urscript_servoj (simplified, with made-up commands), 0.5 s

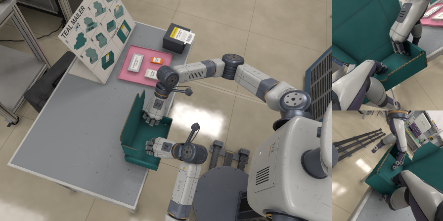R joints 55 42 -53 96 89 -75 -52, 544 -138 20, 13 0 -99, -3 100 0, 4, tips 16 38 123, 20 56 124, 4 57 123, -13 57 122, -28 58 109. L joints 50 19 -68 120 17 -99 77, 480 -24 17, 9 -14 -99, -100 1 -9, 92, tips 15 6 124, 21 -100 126, 4 -100 128, -12 -101 122, -28 -99 105. Torso joints 586. Base. Camera 435 288 994, 7 -44 -89, -95 -30 7
right: servoj([0.9663, 0.7300, -0.9168, 1.6709, 1.5600, -1.3026, -0.9063])
right: rq_move(245)
right: set_thumb([0.016, 0.038, 0.123])
right: set_index([0.020, 0.056, 0.124])
right: set_middle([0.004, 0.057, 0.123])
right: set_ring([-0.013, 0.057, 0.122])
right: set_little([-0.028, 0.058, 0.109])
left: servoj([0.8783, 0.3270, -1.1836, 2.0960, 0.2906, -1.7231, 1.3483])
left: rq_move(12)
left: set_thumb([0.015, 0.006, 0.124])
left: set_index([0.021, -0.100, 0.126])
left: set_middle([0.004, -0.100, 0.128])
left: set_ring([-0.012, -0.101, 0.122])
left: set_little([-0.028, -0.099, 0.105])
set_torso([0.586])
set_base([0.000, 0.000, 0.0000])

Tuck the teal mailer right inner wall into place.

right: servoj([1.0495, 0.6055, -0.9212, 1.4072, 1.5571, -1.3381, -1.0127])
right: rq_move(254)
right: set_thumb([0.020, 0.066, 0.110])
right: set_index([0.020, 0.043, 0.118])
right: set_middle([0.005, 0.050, 0.120])
right: set_ring([-0.012, 0.054, 0.120])
right: set_little([-0.027, 0.056, 0.108])
left: servoj([0.8784, 0.2097, -1.0878, 1.8794, 0.3921, -1.5089, 1.3025])
left: set_thumb([0.015, 0.007, 0.124])
left: set_middle([0.004, -0.100, 0.126])
left: set_little([-0.028, -0.100, 0.105])
set_base([0.000, 0.000, -0.0001])
